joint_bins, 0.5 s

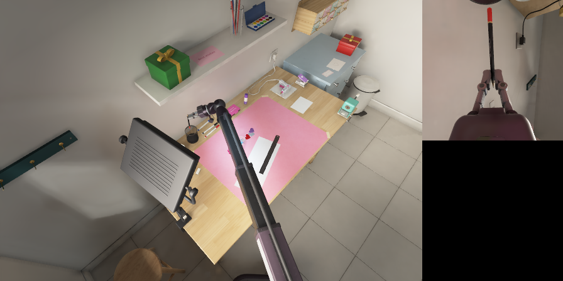R joints -16 260 300 66 -80 95, 1034 461 230, -9 91 -40, -100 -9 1, 6. Torso joints 559. Camera 148 258 1255, 57 6 -82, 3 -100 -5

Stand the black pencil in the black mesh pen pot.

128 128 128 128 128 128 0 90
